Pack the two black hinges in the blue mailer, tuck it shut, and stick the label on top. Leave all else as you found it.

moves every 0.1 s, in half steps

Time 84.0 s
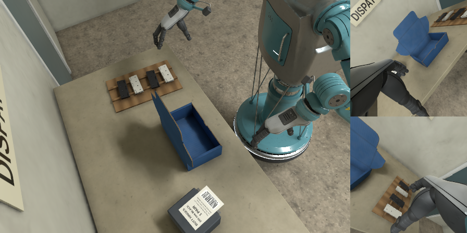C555 R481668452500600500404500472096t515488623i521606624m504606625e503639529 L556684354500600500596500528096t515512623i521394624m504394625e634681360

hold
R500492500e502510494 L500494500
R502476500e510522486 L502478500e504478500
R504462500e517520479 L502462500e506460500
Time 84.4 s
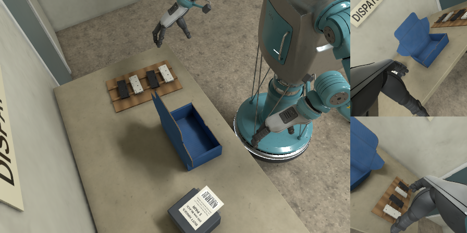C555 R481664452500600500404500472096t515488623i521606624m504606625e503641528 L556680354500600500596500528096t515512623i521394624m504394625e634680360

R502454500500500502500e523512477 L502454500e506450498
R500460500e525510477 L500458500e506452500
R498474500e523516475 L498470500e504464500
R498490500500500498500e517528475 L498488500e502482500
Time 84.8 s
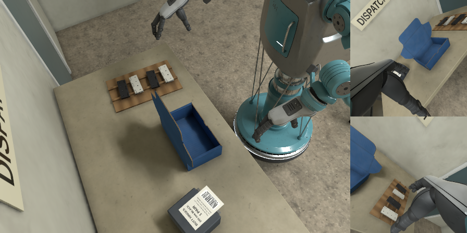C555 R482657452500600500404500472096t515488623i521606624m504606625e508644523 L556673354500600500596500528096t515512623i521394624m504394625e635670360

R498502500e509524484 L498500500
Re502510492
hold
hold
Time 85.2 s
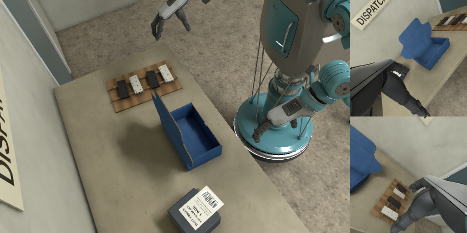C555 R481657452500600500404500472096t515488623i521606624m504606625e509647521 L556673354500600500596500528096t515512623i521394624m504394625e635670359

B501500501
B507503505
B518510512
B531517520
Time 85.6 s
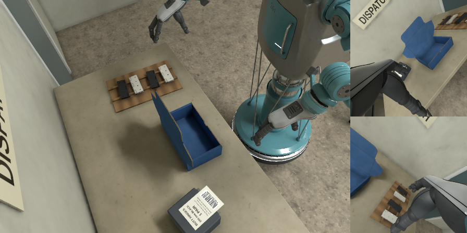C555 R479657445500600499405500470096t515488623i521606624m504606625e506647517 L555672350500600499595500530096t515512623i521394624m504394625e635669357

B542522527
B549526532
B552528535
B552528535
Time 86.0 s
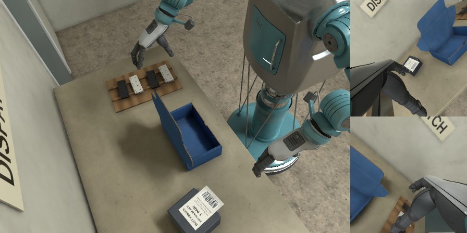C555 R465657414500600500408500461096t515488623i521606624m504606625e487647490 L551673326500600500592500539096t515512623i521394624m504394625e630670343

B548526532
B541522527
B531516521
B518509513
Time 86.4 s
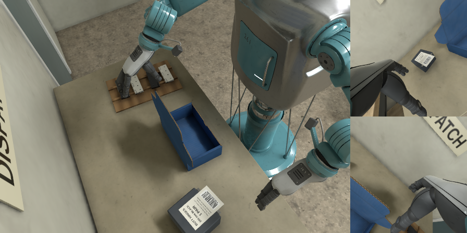C555 R458657389500600500411501454096t515488623i521606624m504606625e472647464 L550673308500600500589500546096t515512623i521394624m504394625e627669330

hold
hold
hold
hold
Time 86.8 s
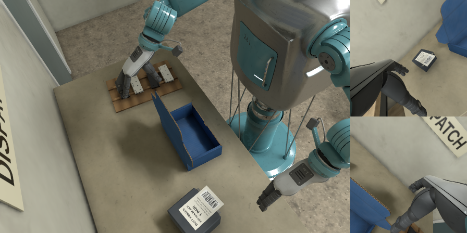C555 R458657389500600500411500454096t515488623i521606624m504606625e471647462 L551673309500600500589500546096t515512623i521394624m504394625e627669329

hold
hold
hold
hold
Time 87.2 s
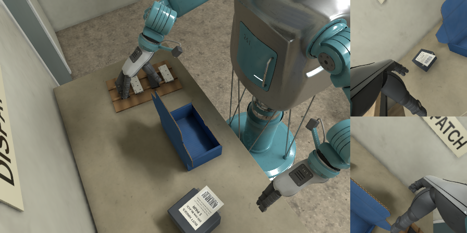C555 R458657389500600500411500454096t515488623i521606624m504606625e471647462 L550673309500600500589500546096t515512623i521394624m504394625e627669329

R497506516e491498520 L494500504500504500500t500499500i500501500m500501500
R495512536500502502500e481496545 L484498510498508500500t500494501i500506501m500507500
R488522566498504502500e472492579 L471496521498516502500t500489501i500511501m500512500
R485532589498506502500e469486607 L457494527496524502500t500485501i500514501m500512500
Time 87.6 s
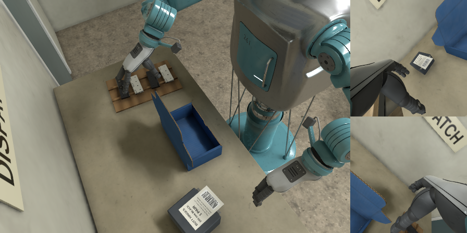C555 R457660396499600499411499455096t515488623i521606624m504606625e468646471 L547673311500600499591501541090t515506624i521401625m504400625e626668328

R485542601500508502500e476486621 L449492534496528502500t500487500i500512500m500512500
R487548602500508500500t500502501i500498501m500497500e490502616 L445492536496532502500t500488500i500511500m500512500
R491558596500506500500t500508501i500492501m500492500e505524610 L443492538496532504500t500498500i500504500m500508500
R493568590500506502500t500511501i500489501m500488500e515534604 L441492538496532504500t500494500i500502500m500501500
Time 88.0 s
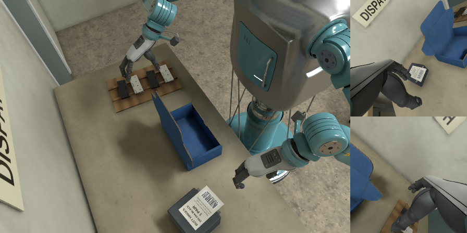C555 R454672419497600499408497460092t515493624i521600626m504601625e465647496 L534671319497600496599503517062t515492624i521415626m504415625e622661322

R495574584500506502500t500512500i500487500m500488500 L443492538494532504500t500498500i500502500m500502500
R497578582500506502500t500512500i500489500m500488500 L443494536494534502500t500496500i500504500m500504500
R497580580500506502500t500512500i500489500m500488500 L443492538496534502500t500499500i500501500m500502500e447484478
R496582578498508502500t500503500i500495500m500492500 L443492538496532504500t500494500i500504500m500502500e434510488
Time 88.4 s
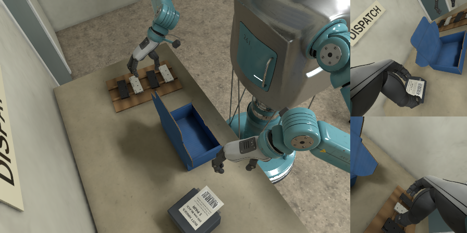C555 R453688437495600498407495464063t515508624i521585626m504586625e472653517 L522669327495600493600505492056t515489624i521417626m504417625e613654316

R498582578498508502500t500506500i500497500m500499500 L441494540496532504500t499500500i500501500
R498582574500506502500t500502500i500498500m500498500 L443494538496532504500t500496500i500503500m500502500
R500580558500504502500t500505500i500495500m500496500 L447494534496530502500t500501500i500501500
R499574540500504502500t500501500i500499500m500499500 L453494531496526502500
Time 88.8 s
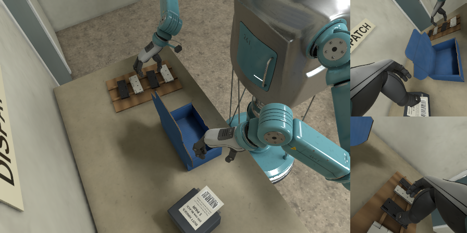C555 R453705450494600498405493468055t515511624i521581626m504582625e481655532 L510668334491599491595506470052t515486624i521420626m504419625e598659315

R499558520t500506500i500497500m500498500 L465496523498520502500t500501500
R498538506t500501500i500499500 L478498515498512502500
R502520500t500504500i500497500m500498500 L490498506
Rt499500500i500499500m500498500 L498498500500502500500
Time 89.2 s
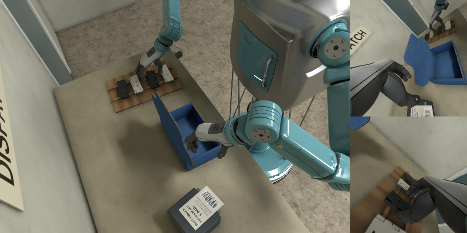C555 R453713452493600498405493469051t515514624i521579626m504581625e483657534 L506667337489599491593506463052t515487624i521420626m504419625e590660316

Rt499500500
Rt500499500
hold
R502504500500502500500
R504508500500504500500
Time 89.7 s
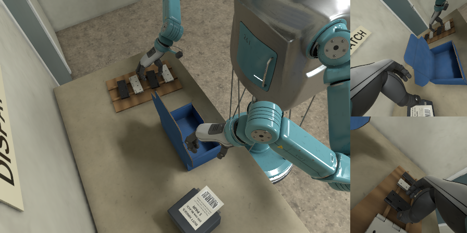C555 R453712452493600498405493469051t515514624i521579626m504580625e483658534 L506667337490599491592506462052t515487624i521420626m504419625e590660316

R502510500500504500500
R500510500
R500512500
R500512500
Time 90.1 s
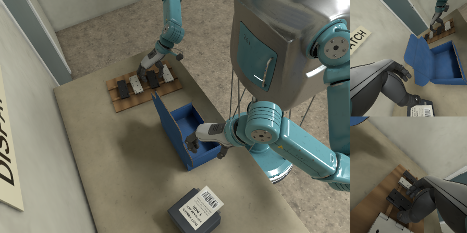C555 R453715452493600498405493471051t515514624i521579626m504580625e484659534 L506667337490599491593506463052t515487624i521420626m504419625e590660316

R500512500e498498498
R500512500
R500510500
R500510500
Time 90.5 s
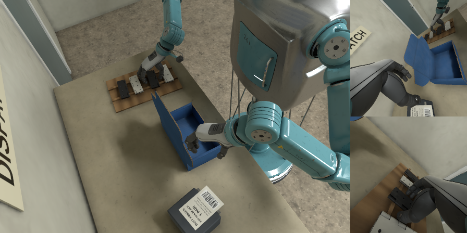C555 R453717452493600498405493471051t515514624i521579626m504580625e484659533 L506667337490599491593506463052t515487624i521420626m504419625e591660316

R500512500
R500500500
hold
R500500500
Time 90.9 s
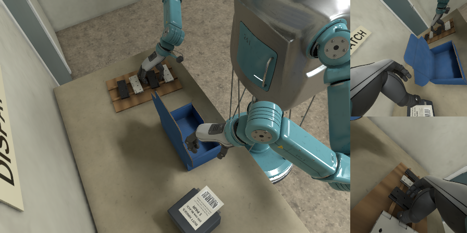C555 R453718452494600498405493471051t515514624i521579626m504580625e484659533 L506667337490599491593506463052t515487624i521420626m504419625e591660316

hold
hold
hold
Rt500501500i500499500m500499500
Rt500507500i500493500m500493500
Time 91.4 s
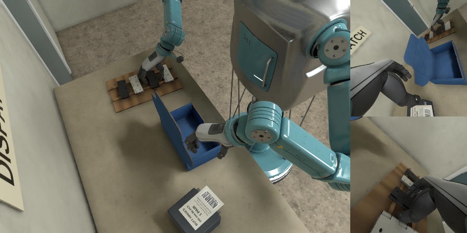C555 R453718452493600498405493471050t515514624i521579626m504579625e484659533 L506667337490599491593506463052t515487624i521420626m504419625e591660316

Rt500512500i500488500m500488500
Rt500512500i500489500m500489500
Rt500504500i500494500m500495500
Rt500501499i500498499m500500499
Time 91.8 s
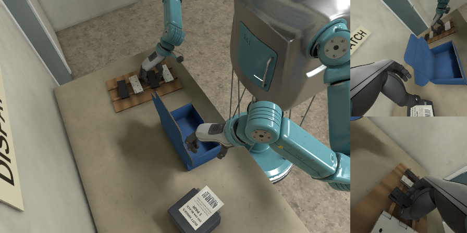C555 R453718452493600498405493471034t515521625i521570626m504570626e484659533 L506667337490599491593506463052t515487624i521420626m504419625e591660316

Rt501506499i500496499m500499499
Rt501511498i500494498m500498499
Rm500497499
R500494500500496500500t501511498i500492499m500495499
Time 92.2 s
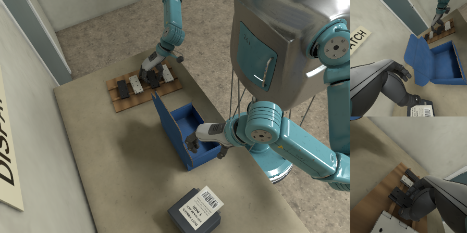C555 R454718452493600498405493471033t515522624i521569625m504570625e484660533 L506667337490599491593506463052t515487624i521420626m504419625e591660316

R500486500500490500500
R500472500500482502500
R500460500500472504500i499493498
R500464500500476502500
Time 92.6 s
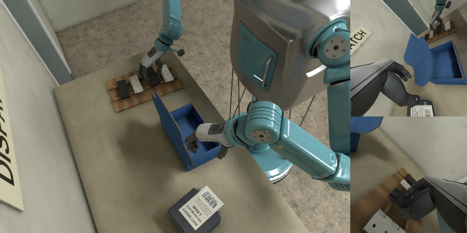C555 R454713452492600498409492459032t515522624i521569626m504570625e484655537 L506667337490599491593506463052t515487624i521420626m504419625e591660316

hold
R500496500
hold
Rt500509498i500494499m500496499
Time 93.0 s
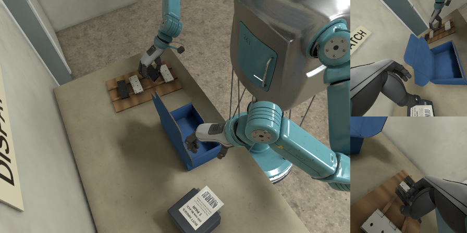C555 R454710452492600497411492455020t516530623i521564624m504566625e484653538 L506667337490599491593506463052t515487624i521420626m504419625e591660316

R502492500500494500500i500495499m500497499
R502480498502484502500
R508474486502474504500t499502500i500496499m500498500
R519476467502468502500t499500501i500498500
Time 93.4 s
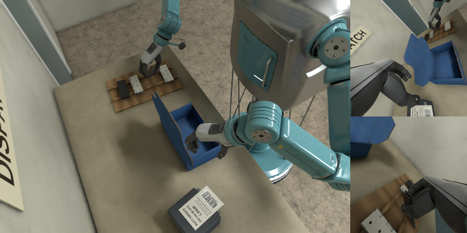C555 R455707450491600497418491443013t515533622i521559624m504563624e484651539 L506667337490599491593506463052t515487624i521420626m504419625e591660316

R528482451502464502500t500500501i500500501
R532486441500464504500t500499501
R534488439500464504500t500499501m500499501
R536488439502462502500t500498501i500504501m500503501
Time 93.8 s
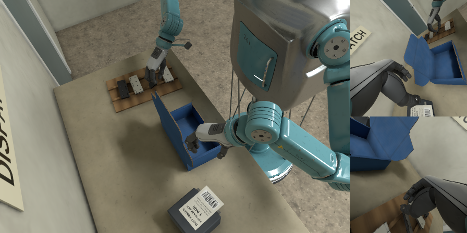C555 R462704438490599496437490423014t515532624i521560625m504562625e481654533 L506667337490599491593506463052t515487624i521420626m504419625e591660316

R536490439502462502500t500495501i500506501m500504501e475506457
R534490437502464502500e475504455
R525492453500474502500e483504465
R513496480
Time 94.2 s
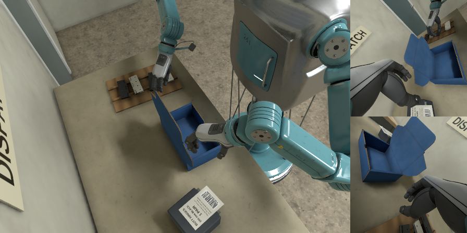C555 R468702427489599494455490411023t515528624i521566626m504566625e476655525 L506667337490599491593506463052t515487624i521420626m504419625e591660316

hold
R500500502500500500500
hold
hold
R496502506500506500500t500496500i500504500m500504500
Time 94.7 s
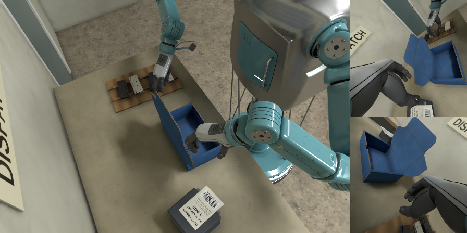C555 R468702427489599494455490411024t515527624i521566626m504566625e476655524 L506667337490599491593506463052t515487624i521420626m504419625e591660316

R490502514500512500500t500490500i500510500m500510500
R483504527498522498500t500487500i500513500m500513500
R477506535498532496500
R473508541498538498500
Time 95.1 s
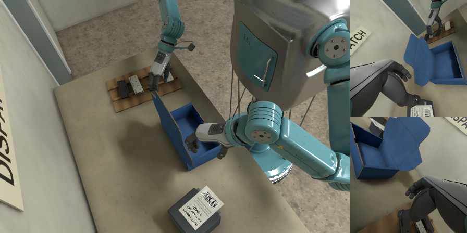C555 R465703432490599495442490419047t515516625i521578626m504579625e478655528 L506667337490599491593506463052t515487624i521420626m504419625e591660316

R471508543498540498500m500501500
R469510545500540498500
R469508543500540498500
R473510541498540496500
